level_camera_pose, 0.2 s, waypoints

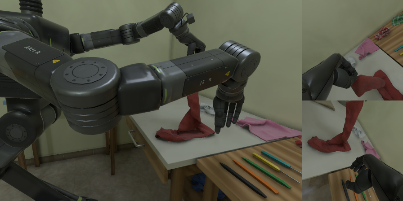R 212 202 481, 0 100 0, 41 0 91, 37, tips 15 21 124, 21 73 125, 4 73 125, -12 73 122, -28 75 109. L 191 42 737, 8 100 3, -93 9 -36, 0, tips 14 -38 123, 21 -47 124, 3 -47 125, -13 -47 122, -27 -49 109. Base. Camera 1139, 1 26 96, 100 -4 0
R553551370500600500541500591037t500500500i500500500m500500500r500500500l500500500 L548510434508600503407509464000t500500500i500500500m500500500r500500500l500500500 B500500500

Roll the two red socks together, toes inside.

R553550370500600500541500591037m500499500r500499500 L547504436508600502405509472000t505472486i498516492m502509495
